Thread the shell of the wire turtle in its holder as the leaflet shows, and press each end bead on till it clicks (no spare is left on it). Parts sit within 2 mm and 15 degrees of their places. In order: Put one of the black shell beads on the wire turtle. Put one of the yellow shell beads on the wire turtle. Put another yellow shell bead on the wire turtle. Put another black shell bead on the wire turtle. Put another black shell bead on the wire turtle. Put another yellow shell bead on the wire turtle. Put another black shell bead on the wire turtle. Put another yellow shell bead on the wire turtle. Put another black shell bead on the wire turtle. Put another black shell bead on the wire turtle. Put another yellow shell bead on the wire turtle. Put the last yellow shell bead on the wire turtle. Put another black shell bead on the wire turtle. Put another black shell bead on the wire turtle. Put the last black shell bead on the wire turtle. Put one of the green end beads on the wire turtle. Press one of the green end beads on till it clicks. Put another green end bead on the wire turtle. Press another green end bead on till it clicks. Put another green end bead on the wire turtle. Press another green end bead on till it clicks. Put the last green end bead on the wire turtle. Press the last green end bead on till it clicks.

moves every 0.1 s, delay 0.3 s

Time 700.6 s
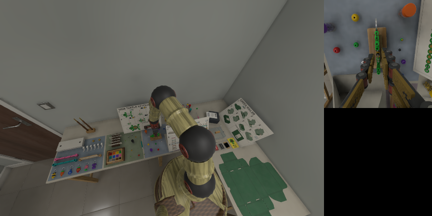C552 R483755367501600500478500598016e501588333

R518488520500469500500
R519489523499465500500
R519488526499461500500
R520488527500458499500
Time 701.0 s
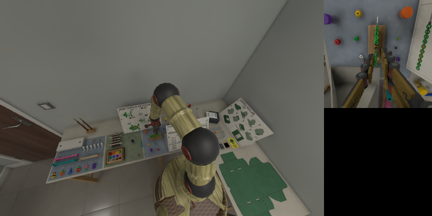C552 R486748370500600500463500593016e505582332

R520490528500456499500
R519491529500456500500
R517493530500456500500
R517494530500456500500
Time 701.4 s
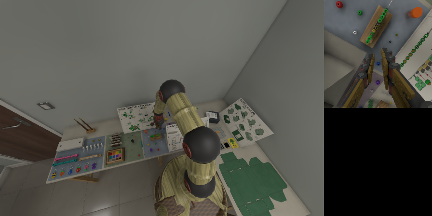C552 R493744380500600499421501561016e511581335

R515495531501456500500
R514497532501456500500
R512499532500456500500
R511502532500456500500
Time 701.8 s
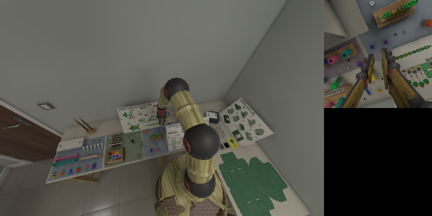C552 R500741392501600499400501504016e516582340

R510504533501456500500
R509507533501455500500
R507512534501455500500
R506518533500456500500
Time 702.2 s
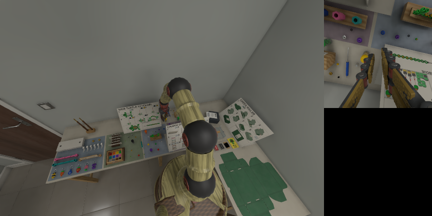C552 R504741406500600499416500446016e519587346

R504527531501460500500
R503534528501465500500
R503539519501474500500
R502538512501483500500
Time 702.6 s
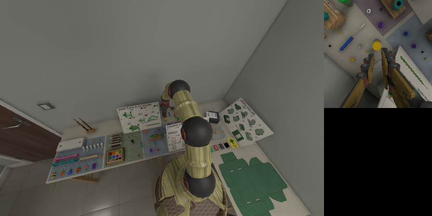C552 R507747419501600499464499407016e520597353

R501531504502492500500
R500520501502497500500
R500508499
hold
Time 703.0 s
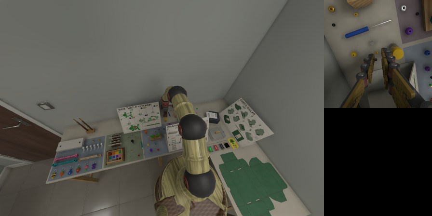C553 R508762428501600498502498400016e521613360

hold
hold
R500499499
hold
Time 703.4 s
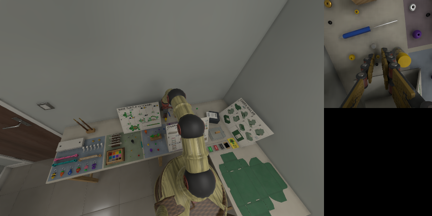C553 R508768429501600500505500400016e520618361

R499499499
hold
hold
hold
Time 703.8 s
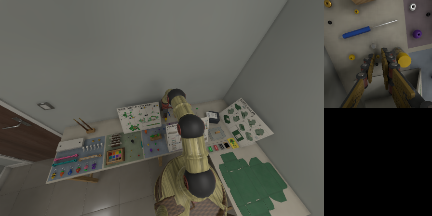C553 R508768429501600500505500400016e520618361

R501507498
R501515498
R501516498
R500509500
hold
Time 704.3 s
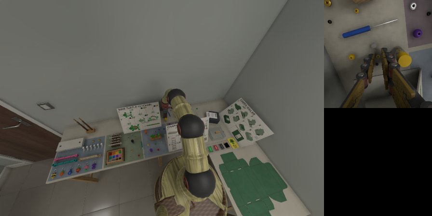C552 R508769429501600500505500400016e520619362

hold
hold
R500500498500500500492
hold
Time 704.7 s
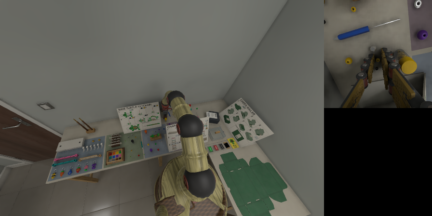C552 R508774429501600500505500400016e520623362

hold
hold
R500500499500500500496
hold
hold
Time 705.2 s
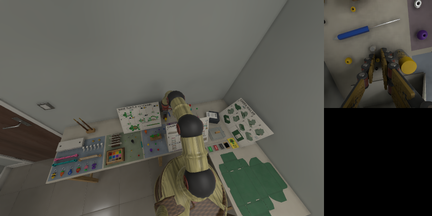C552 R508774429501600500505500400011e520623363

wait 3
R501488498
R501476497500501500500
R500463496500505500500
R499458490500511500500
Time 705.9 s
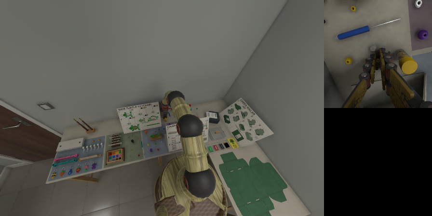C552 R508774429501600500505500400008e520624363

R498458482500520500500
R498462474500530500500
R497470468499537500500
R496476466499541500500
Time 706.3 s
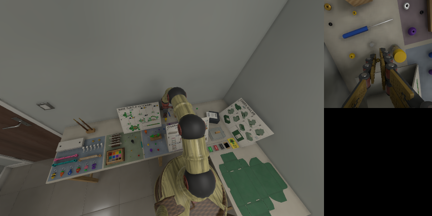C553 R508762427501600500498500400008e520612359

R494482465499543500500
R493485466499543500500
R492488466499543500500
R492491466500543500500
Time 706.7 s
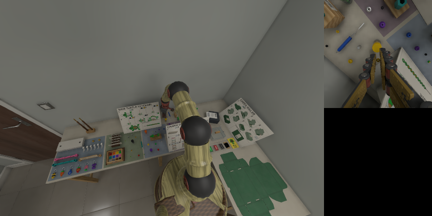C552 R507750416501600500452501412008e520597352

R490493467500543500500
R489494468499543500500
R488495469499543500500
R487497469500543500500
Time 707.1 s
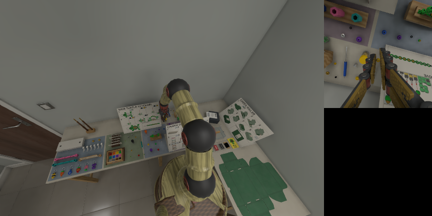C552 R503745402501600501411501455008e518588345

R486499469500543501500
R484500469500543501500
R483502469499543501500
R482502472500543500500
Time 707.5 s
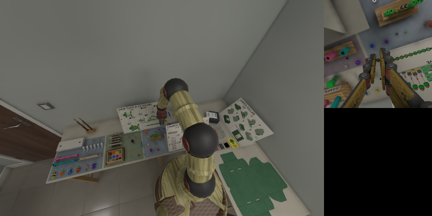C552 R498744390501600500401501514008e514583340

R483504473500540500500
R484505476500537500500
R485506479500533501500
R487506483500528501500
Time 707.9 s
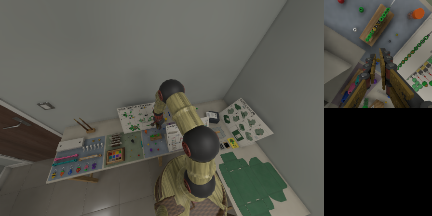C552 R491745378501600500427501568008e509581335

R491506486500521501500
R494504490500514501500
R497502495500507501500
hold
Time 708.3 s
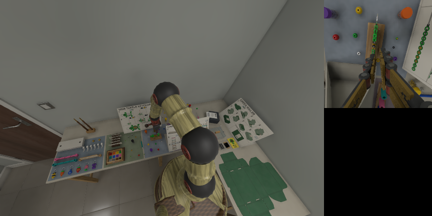C552 R485748370501600500465500594008e504582332

hold
hold
hold
hold
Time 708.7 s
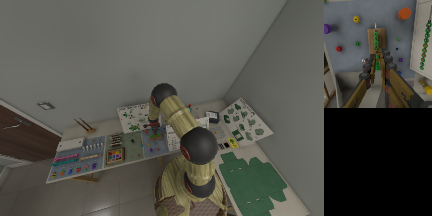C552 R483749367501600500478500598008e502583332

R502498499
hold
R502498500
R502498500
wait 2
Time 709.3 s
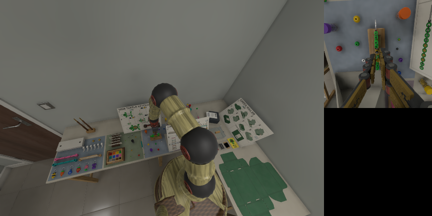C552 R483749368500600500478500597008e502583332

R501503498
R501508498
R502509497
R502507498500500500500
R502506498
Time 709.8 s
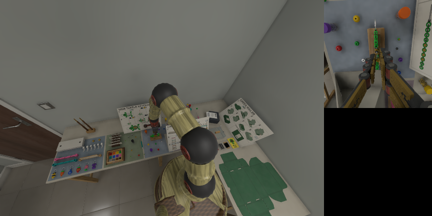C552 R483750368500600500478500597008e502583332

R501505499
R501503500
hold
hold
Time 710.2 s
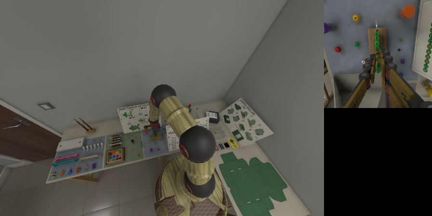C552 R483754367501600500478500597008e501587333

R501498499
hold
R501498499500500500508
hold
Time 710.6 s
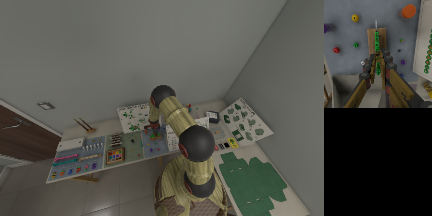C552 R483755367501600500478500597008e501588334

hold
hold
hold
hold
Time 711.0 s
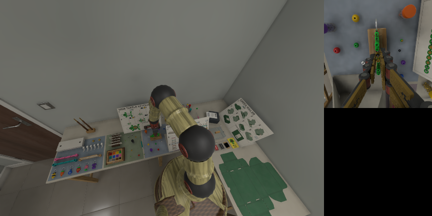C552 R483755367501600500478500597008e501587334

hold
hold
R501493499
R501484499
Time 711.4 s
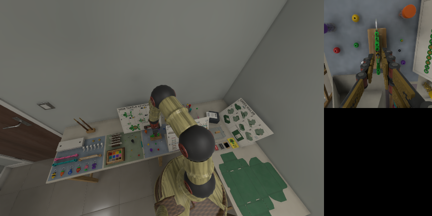C552 R483755367501600500478500597016e501587334

R506478507500505500500
R515480521500513500500
R525487534500520500500
R533492542500526500500
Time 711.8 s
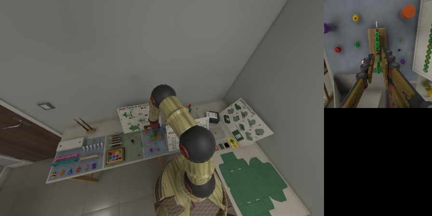C552 R483752367501600500478500597016e502585332

R540496544500530500500
R547499544500533500500
R553505540501535499500
R557511536501535499500
